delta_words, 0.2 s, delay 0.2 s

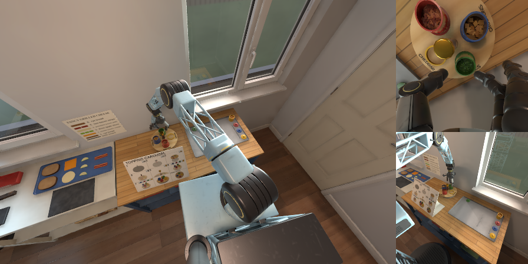R -334 1033 746, 1 100 -1, -96 1 27, 58, tips 0 -44 176, 30 96 176, 0 38 178, -30 106 172. Base. Camera 1168, 0 83 56, 100 0 0

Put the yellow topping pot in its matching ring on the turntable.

R right 90 up 23 away 11 ccw 1 open 7t500499500i500526483m500506500r500516488 B500500500
